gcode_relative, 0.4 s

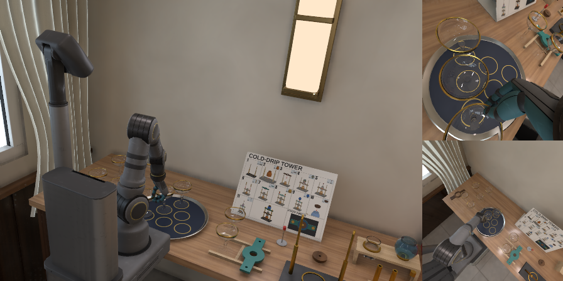R 365 101 108, 0 58 -82, 9 -81 -57, 0, tips 12 33 104, 18 44 105, 3 46 105. Base. Camera -786 -647 977, 84 37 -39, 43 -90 8

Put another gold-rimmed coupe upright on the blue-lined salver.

G91 G1 X0.9 Y-0.7 Z-4.9
